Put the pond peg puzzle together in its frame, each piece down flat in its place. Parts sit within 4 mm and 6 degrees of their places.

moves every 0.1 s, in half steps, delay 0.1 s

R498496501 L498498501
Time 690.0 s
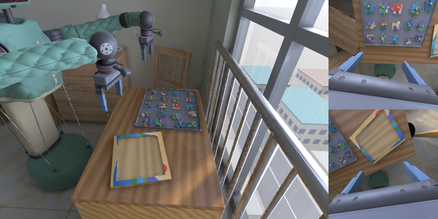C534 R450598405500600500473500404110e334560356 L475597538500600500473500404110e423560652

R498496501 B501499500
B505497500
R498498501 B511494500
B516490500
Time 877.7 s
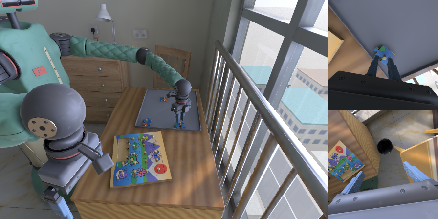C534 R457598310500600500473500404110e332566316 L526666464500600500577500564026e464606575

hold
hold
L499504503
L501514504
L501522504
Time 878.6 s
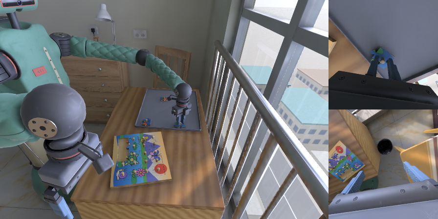C534 R457598310500600500473500404110e332566316 L527672464500600500578500563026e464608575

hold
hold
hold
hold
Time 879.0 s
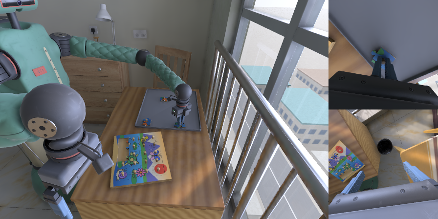C534 R457598310500600500473500404110e332566316 L527672464500600500578500563011e464609574

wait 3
L493476499498496501500
L485456491498492501500
L462444470499480498500
L437450450500466500500
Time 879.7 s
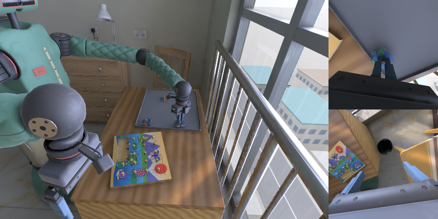C534 R457598310500600500473500404110e332566316 L525667463500600500575500567011e464607575

L418462432500454500500
L412482426500448500500
L408494423500446500500
L408496423501446502500
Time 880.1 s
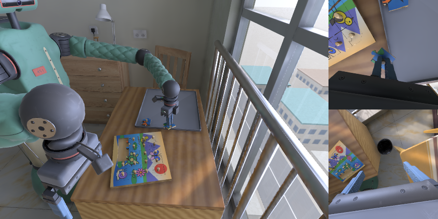C534 R457598310500600500473500404110e332566316 L508661448501600500548500588011e464606569

L406496422501446502500
L406496422498446501500
L406498422498446501500
L407498423500446500500
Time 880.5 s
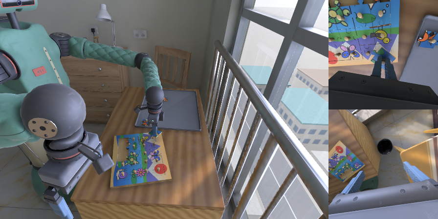C534 R457598310500600500473500404110e332566316 L488661431500600500509500600011e464609557

L406498422500446500500
L408498423500446500500
L409502425498446501500
L416506430498450501500
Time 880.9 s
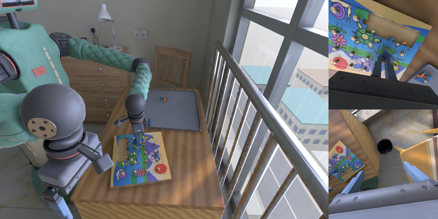C534 R457598310500600500473500404110e332566316 L469661413500600500470500595011e462612542

L427508441500458500500
L443508454500468500500
L466504475500482500500
L485502491498492501500
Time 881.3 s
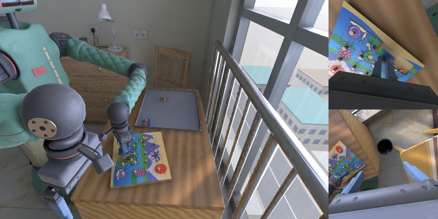C534 R457598310500600500473500404110e332566316 L455664401500600500444500583011e458616528

L496498500498496501500
hold
hold
hold
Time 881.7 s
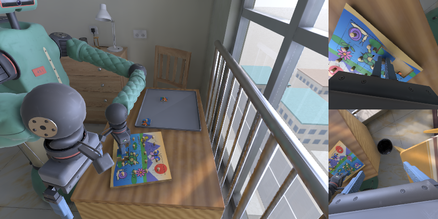C534 R457598311500600500473500404110e332566316 L454664400500600500442500581011e457617527

L498502501
L499514503500502500500
L499520503
L501518502500502500500
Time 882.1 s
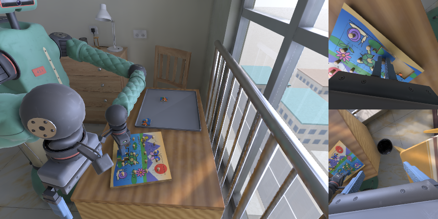C534 R457598310500600500473500404110e332566316 L454666400500600500443500582011e457618527

L501510502
L499504503
hold
hold
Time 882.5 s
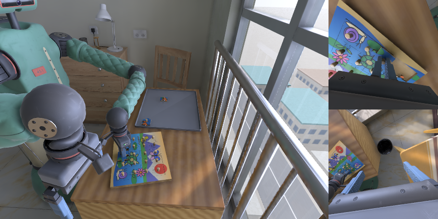C534 R457598310500600500473500404110e332566316 L454669400500600500443500582011e457619527

hold
L498498501
hold
L499500503
L499502503
L499502503
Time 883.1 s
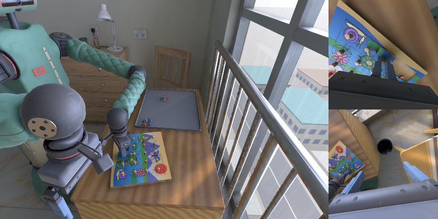C534 R457598310500600500473500404110e332566316 L454669400500600500443500582011e457620527

hold
hold
L497498503
L497502503
L499504503
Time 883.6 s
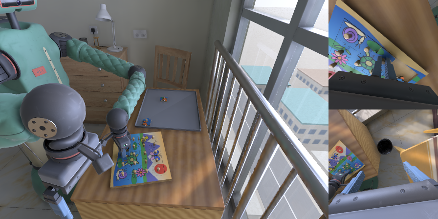C534 R457598310500600500473500404110e332566316 L454670400500600500443500582011e457620527

L498504501
L498502501
hold
hold
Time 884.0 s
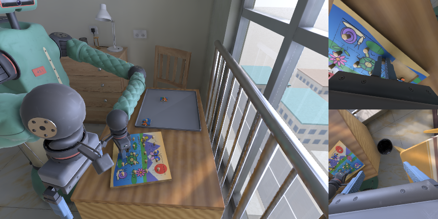C534 R457598310500600500473500404110e332566316 L454671400500600500443500582011e456621527

L499498503499498498500
L500498504499498498515
L500498504500498500500
hold
hold
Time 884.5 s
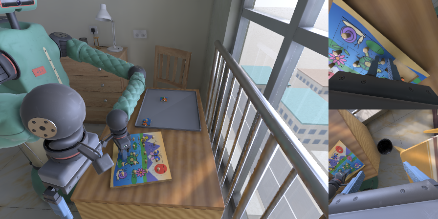C534 R457598310500600500473500404110e332566316 L454672401500600500442500582026e456621528

L498492501
L497476503
L500458511
L511452539
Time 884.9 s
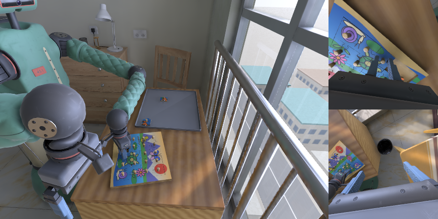C534 R457598310500600500473500404110e332566316 L454670401500600500442500582026e457620527

L521456567
L531470598
L535486613
L538496621
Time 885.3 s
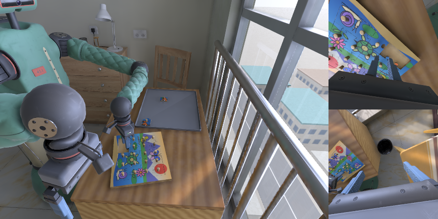C534 R457598311500600500473500404110e332566316 L458662413500600500442500582026e460616540

L537498619
L536498617
L535500618500502500500
L536506617
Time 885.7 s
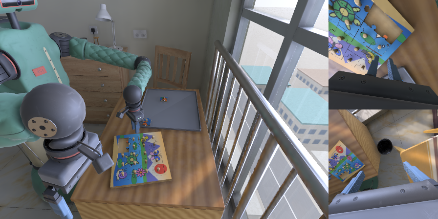C534 R457598310500600500473500404110e332566316 L466662439500600499442501582026e462617565

L536512617
L532514601
L524514581
L515510552
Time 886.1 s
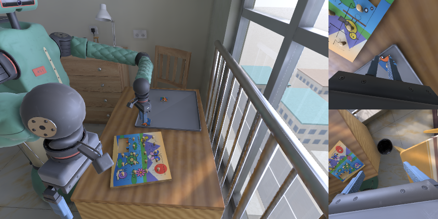C534 R457598311500600500473500404110e332566316 L474664462500600499443501582026e460617588

L508506529
L503500512502500499500
hold
hold
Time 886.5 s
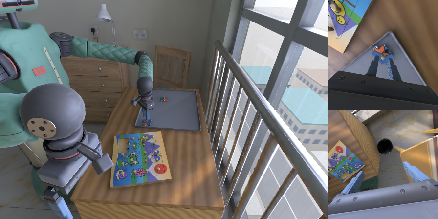C534 R457598310500600500473500404110e332566316 L476666470500600500443500582026e458617595

L501504504
L502514506
L503522507
L500522506
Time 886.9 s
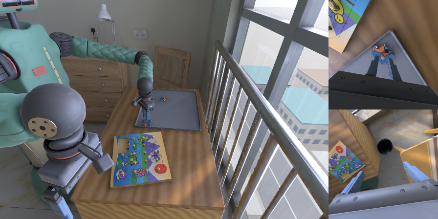C534 R457598311500600500473500404110e332566316 L477668470500600500443500582026e458618595

L499516503
L498510501
L498504501500500500475
hold
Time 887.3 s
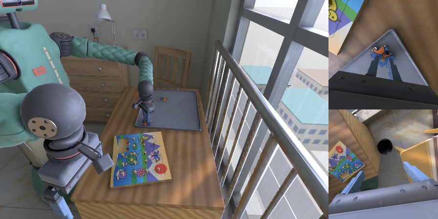C534 R457598310500600500473500404110e332566316 L477672471500600500443500582026e457620596

hold
L499498503
hold
hold
hold
